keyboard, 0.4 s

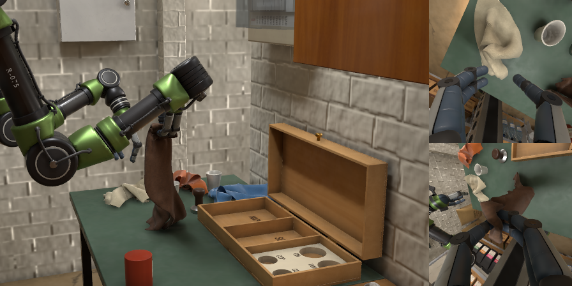R -129 290 1402, -23 84 49, 36 54 -76, 0, tips 0 -13 145, 12 4 147, -12 3 146. L -281 439 1719, 0 100 -1, 80 -1 -60, 42, tips 0 30 146, 12 -29 146, -12 -29 146. Base. Camera 586, 0 23 97, 100 0 0

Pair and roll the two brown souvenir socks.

R> a6 r58 w3 i4 e2 j1
